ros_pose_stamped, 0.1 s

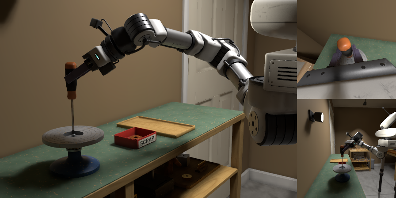R 720 212 264, 73 39 -56, 47 -88 -1, 33. Base. Camera -30 855 405, 60 -78 -21, -79 -61 -1
pose: {position: {x: 0.7196, y: 0.2115, z: 0.2636}, orientation: {x: -0.858, y: -0.210, z: -0.455, w: 0.118}}
gripper: {position: 0.0331}
base: {forward: 0.0000, left: 0.0000, turn_left: 0.000}

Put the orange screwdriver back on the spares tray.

pose: {position: {x: 0.7196, y: 0.2116, z: 0.2671}, orientation: {x: -0.858, y: -0.209, z: -0.455, w: 0.117}}
gripper: {position: 0.0203}
base: {forward: 0.0000, left: 0.0001, turn_left: 0.000}
